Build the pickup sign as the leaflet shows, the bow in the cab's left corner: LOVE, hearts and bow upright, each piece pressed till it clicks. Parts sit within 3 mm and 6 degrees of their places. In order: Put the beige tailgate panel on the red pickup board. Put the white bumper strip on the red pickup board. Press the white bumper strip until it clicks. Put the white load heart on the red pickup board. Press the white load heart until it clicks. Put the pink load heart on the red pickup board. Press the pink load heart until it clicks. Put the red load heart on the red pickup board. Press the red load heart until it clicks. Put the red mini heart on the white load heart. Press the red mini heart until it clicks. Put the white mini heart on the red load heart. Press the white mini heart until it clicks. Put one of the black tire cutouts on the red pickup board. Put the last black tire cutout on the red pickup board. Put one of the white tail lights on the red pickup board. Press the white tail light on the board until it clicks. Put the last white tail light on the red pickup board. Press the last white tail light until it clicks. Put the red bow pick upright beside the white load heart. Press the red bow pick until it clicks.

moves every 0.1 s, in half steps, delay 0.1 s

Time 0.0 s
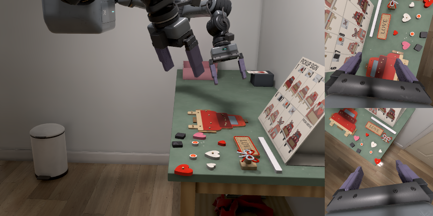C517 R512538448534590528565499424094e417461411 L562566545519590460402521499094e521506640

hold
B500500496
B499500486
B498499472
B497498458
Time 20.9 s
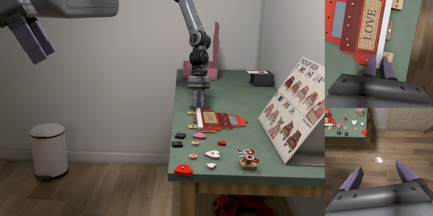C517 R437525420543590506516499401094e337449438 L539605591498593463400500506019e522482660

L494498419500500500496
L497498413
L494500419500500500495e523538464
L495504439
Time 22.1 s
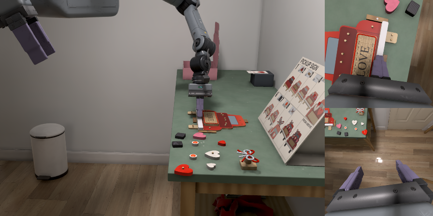C517 R438525420543590506516499401094e337448438 L538608564498593462400500506000e529497649

L500488506500500500524
L500486520
L505490540
L503496562
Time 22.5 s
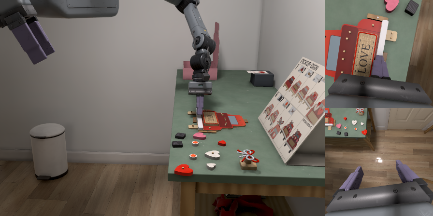C517 R437525420543590506516499401094e337449438 L538606567497593463400500506000e528495650

L504498579
L506498583
L506498579
L505500563
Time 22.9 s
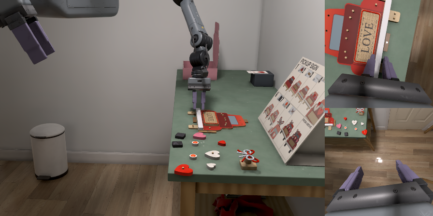C517 R437525420543590506516499401094e337448438 L539605584498593463400500506024e524486657

L503502542
L500508520
L500514506
L500518500
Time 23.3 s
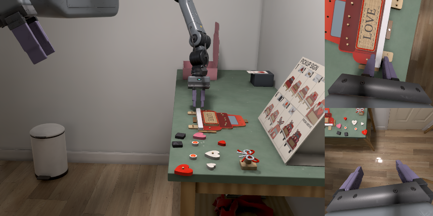C517 R437525420543590506516499401094e337448438 L539606592497593463400500507024e522481660

L502516500
L500510500
hold
hold
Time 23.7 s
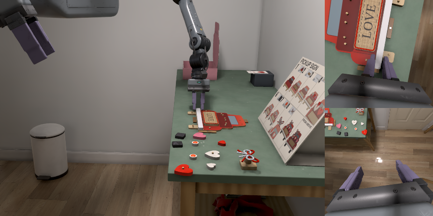C517 R437525420543590506516499401094e337448438 L539609592497593462400500506024e523484659

L502500500500500500484
hold
hold
hold
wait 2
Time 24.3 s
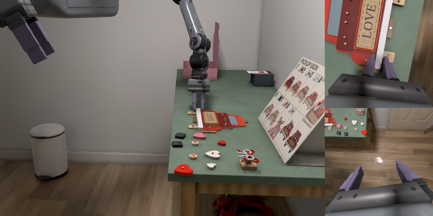C517 R437525420543590506516499401094e337448438 L539609592497593462400500506024e523484659

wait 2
L500500500500500500491
L500498500
L500494500
hold
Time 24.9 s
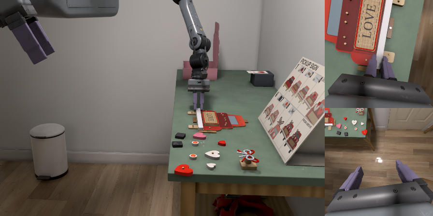C517 R437525420543590506516499401094e337448438 L539609592497593463400500506017e523484659

hold
hold
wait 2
L500502498
L500504498498500498510
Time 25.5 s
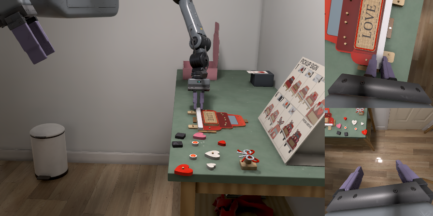C517 R437525420543590506516499401094e337448438 L539608592497593463400500507017e523483659

L500504500500500498507
L500502502500500500500
hold
L500498502
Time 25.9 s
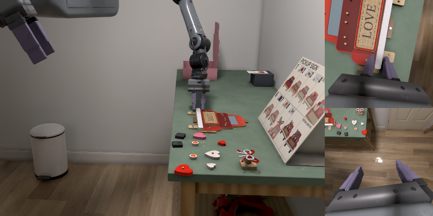C517 R437525420543590506516499401094e337448438 L539609592498593462400500506027e523484659

L500486500
L500474496
L500466480498496500500
L499464458496492500504
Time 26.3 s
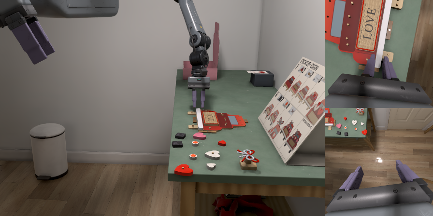C517 R437525420543590506516499401094e337448438 L539605591498593462400500506024e522482660

L500476428494486500500
L501492406494480498508
L500498398492478497500
L500498398492478497509
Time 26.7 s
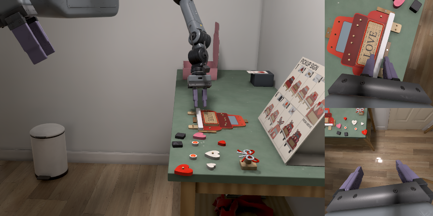C517 R437525420543590506516499401094e337449438 L539601574504591458400501494032e524485658

L504498398492478497500
L502500396490478495504
L502500400492478495500e518556449
L500500402492478497503e518554443
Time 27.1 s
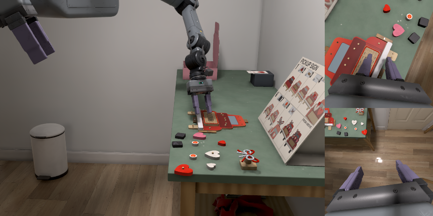C517 R437525420543590506516499401094e337449438 L540601551514588454403503477039e528497650

L504496398490478497500
L500498400492480497504
L500498400492478495500
L502498398492478495504
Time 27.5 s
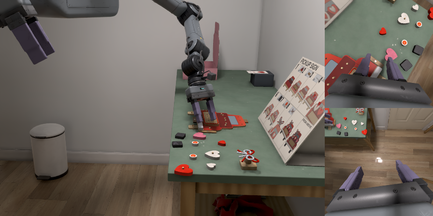C517 R437525420543590506516499401094e337448438 L540600529523584452408503461046e531510636

L502498400492478497500
L502498400490478497504
L502498402490478497500
L502500402492478497503
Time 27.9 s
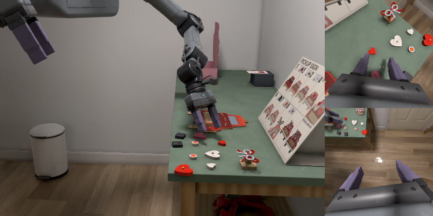C517 R437525420543590506516499401094e337448438 L541600507533581451416501446054e531522619

L502504402492480495500
L499510408492482495500
L499516430496488498500
L499522456498492498500
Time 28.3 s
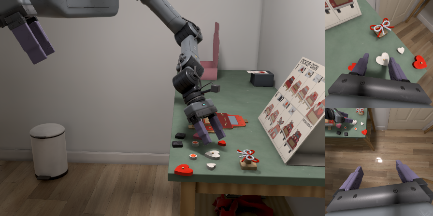C517 R437525419543590506516499401094e337448438 L541602486542577452425500434057e527530600

L501516482
hold
hold
hold
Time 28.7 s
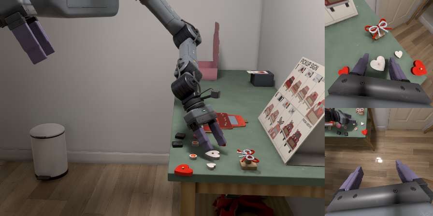C517 R437525420543590506516499401094e337448438 L541604482544577453427500432057e525532593

L500510500
L500522500
L498524500498500500500
L498520500
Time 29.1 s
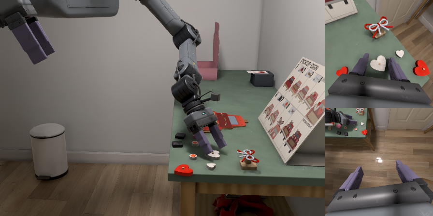C517 R437525420543590506516499401094e337448438 L541607482544576453427500432057e525532592

L500512500
hold
hold
L500500500500500500477
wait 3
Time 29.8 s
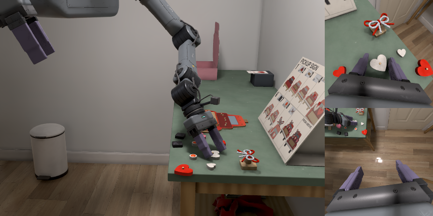C517 R437525420543590506516499401094e337448438 L541610482544576452427500432057e524533591

hold
hold
hold
hold
L500486500500500500490
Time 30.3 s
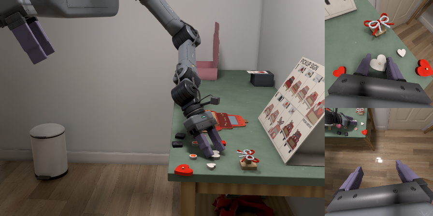C517 R437525420543590506516499401094e337448438 L541610482544576452427500432046e524533591

L500472504
L505460518
L511454537500498500500
L519466566500494500500
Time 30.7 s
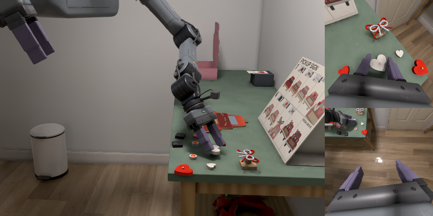C517 R437525419543590506516499401094e337448438 L541604483544576452427500432045e526532595

L523484588500492502500
L524496600502492502500
L528500602500492500500
L528502602500492500500
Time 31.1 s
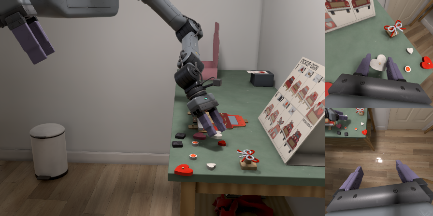C517 R437525420543590506516499401094e337448438 L546599501546577455430499428045e529527611

L526502602500492500500
L526500600500492500500
L528500600500492500500
L528500602500490500500
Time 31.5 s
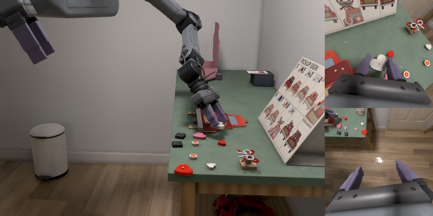C517 R437525420543590506516499401094e337448438 L552599524548576457435499424045e529518629

L526502602500492500500
L526502602500492500500
L528500602500492498500
L526500600500492498500
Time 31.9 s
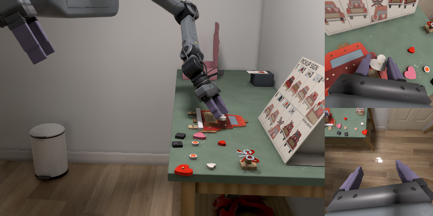C517 R437525420543590506516499401094e337448438 L558599547551577461440499420045e527507644

L526500600500492500500
L526506600500492500500
L525514594500492500500
L519522572
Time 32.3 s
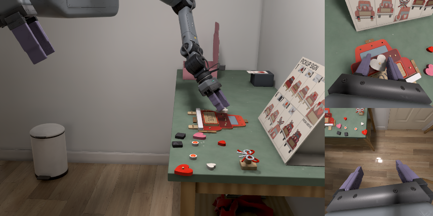C517 R437525420543590506516499401094e337448438 L564600569554576464445499417045e524496654

L512526547502496500500
L506520521
L502512506
L500506500
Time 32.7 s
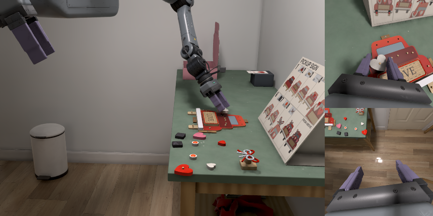C517 R437525420543590506516499401094e337448438 L567604581555577466447500415046e523494656

hold
hold
hold
L500504498
L500508498
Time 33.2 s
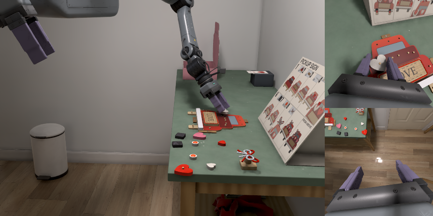C517 R437525420543590506516499401094e337448438 L567605581555577466448500415045e523494656

L500508498
L500506500
L500506500
L500506500
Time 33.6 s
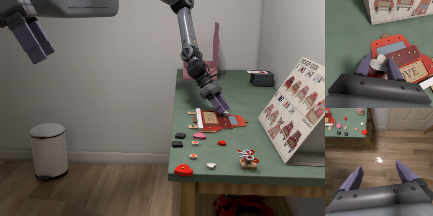C517 R437525420543590506516499401094e337448438 L567607580555577466448500415045e523496655

hold
hold
hold
L500502500
L500502500498500500510
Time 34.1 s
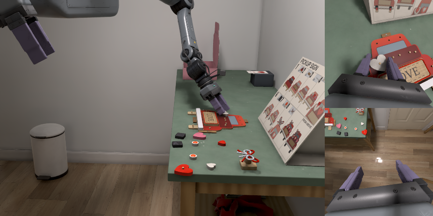C517 R437525420543590506516499401094e337448438 L567607580555577466448500415045e523496655

L500502500498500500507
L500500500500500500500
hold
hold
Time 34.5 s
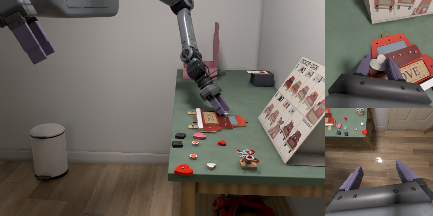C517 R437525420543590506516499401094e337448438 L567608581555576466448499415050e523496655

hold
L500498500
L500488500
L500478500
L500484502
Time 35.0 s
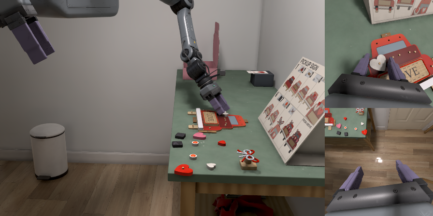C517 R437525420543590506516499401094e337448438 L567607580555576466448499415052e523496655

hold
hold
L500500500500500500473
hold
hold
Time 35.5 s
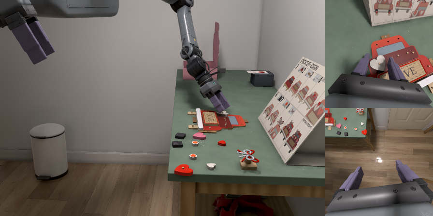C517 R437525420543590506516499401094e337448438 L567605581555576466448500415052e523494656

hold
hold
hold
L500502500
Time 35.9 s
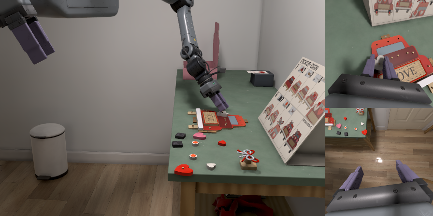C517 R437525420543590506516499401094e337448438 L567605581555576466448500415025e523494656

L502512498
L502522498
L500522498
L500524498
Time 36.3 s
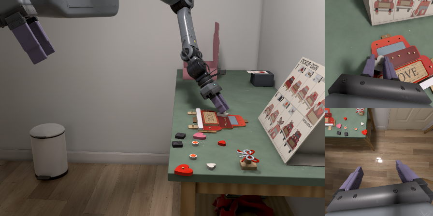C517 R437525420543590506516499401094e337448438 L567606580555576466448499415025e523495656

hold
hold
L498508500
L498496502502500502527
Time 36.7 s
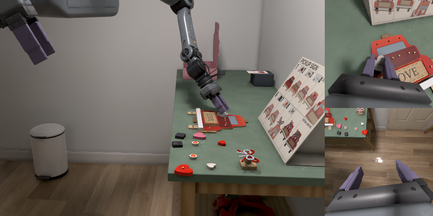C517 R438525420543590506516499401094e337448438 L567607580555576466448500415025e523496655

L498492502
hold
hold
hold
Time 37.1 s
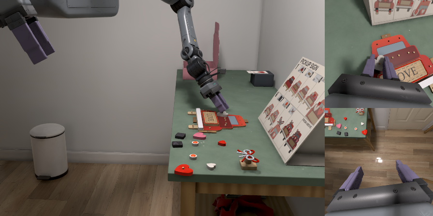C517 R437525420543590506516499401094e337449438 L567606581554577466448500415028e523495656

hold
hold
hold
L498502500
L498510500
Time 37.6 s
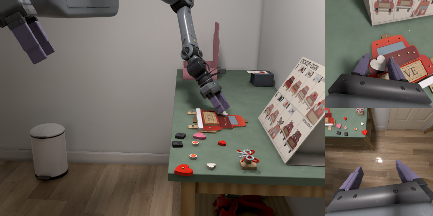C517 R437525420543590506516499401094e337448438 L567606581555577466448500415052e523494656

L500518500
hold
L500504500
hold
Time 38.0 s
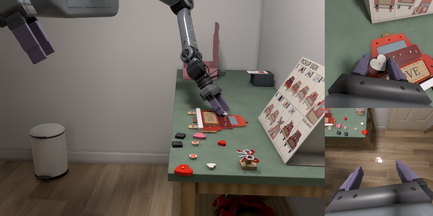C517 R437525420543590506516499401094e337448438 L567608581555577466448500415052e523496655

L500502500500500500482
hold
hold
hold
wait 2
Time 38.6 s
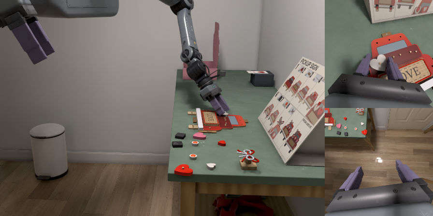C517 R437525420543590506516499401094e337448438 L567608581555577466448500415046e523497655

L498498500500500500490
L500496500500500500490
L500494500
hold
hold
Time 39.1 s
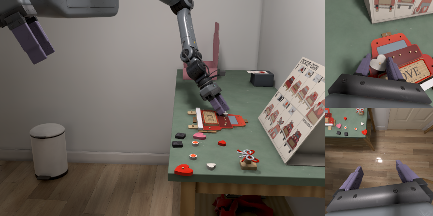C517 R437525420543590506516499401094e337448438 L566608581555577467448500415046e523496655

hold
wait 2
L500502500
L500504500498500500510
L500504500498500500506
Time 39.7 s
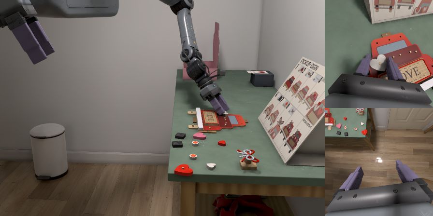C517 R437525420543590506516499401094e337448438 L567608581555577466448500415046e523496655

hold
hold
L500498500
L500486500
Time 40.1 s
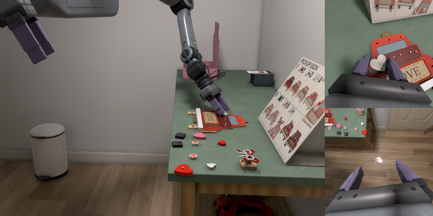C517 R437525420543590506516499401094e337448438 L567608581555576466448500415052e523497655

L498474496
L491464481502500502500
L481462462504498506500
L467476437505496508500
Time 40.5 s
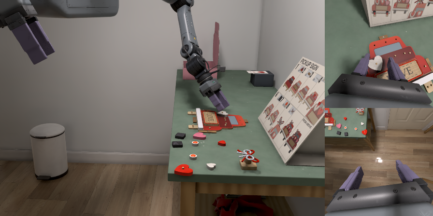C517 R437525420543590506516499401094e337448438 L566603579554577466448500415052e523494656

L456494418507494511503
L451502408507494513500
L453500408507494515500
L453502410507494515500e521560433
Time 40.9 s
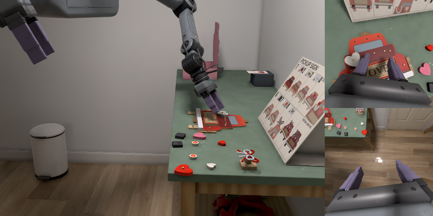C517 R437525420543590506516499401094e337448438 L556600560548583473452499413053e525501650

L453502410507494513500
L453502408507494513500
L451504410509494515500
L451508410509494513500
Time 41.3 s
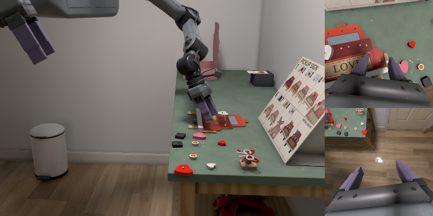C517 R437525420543590506516499401094e337449438 L545600540541589479456499410055e529515634

L454514416507496513500
L465522437505498508500
L477524460504498504500
L487516481
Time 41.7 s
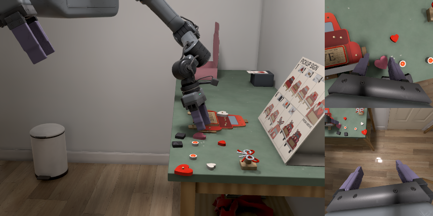C517 R437525419543590506516499401094e337449438 L537604523535592484458500409055e526529613

L496506494
hold
hold
L498510500
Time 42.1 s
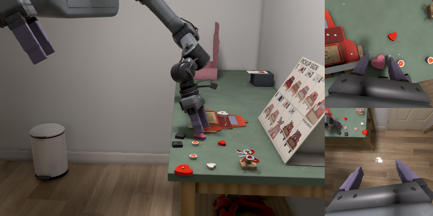C517 R437525420543590506516499401094e337449438 L536605522534593485459500409055e525531609

L498522500
L500524500
L502520500
hold
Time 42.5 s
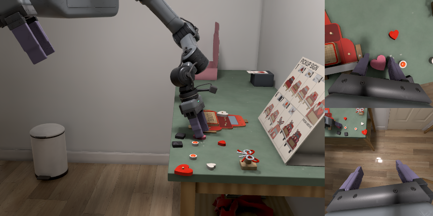C517 R437525420543590506516499401094e337449438 L536610522534593485459500409055e525531610

hold
hold
L500500500500500500478
hold
hold
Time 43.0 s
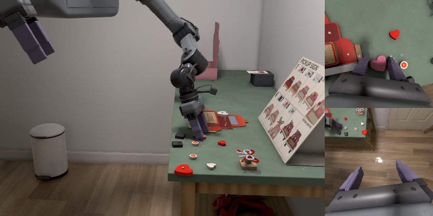C517 R437525420543590506516499401094e337449438 L536610522534593485459500409055e526531610

hold
hold
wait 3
L498488500
L500472502
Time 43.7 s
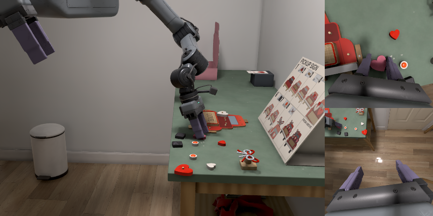C517 R437525420543590506516499401094e337449438 L536610522534593484459500409044e526531610

L511460509500506502500
L524458522500512500500
L539466535500522500500
L549482542500530500500
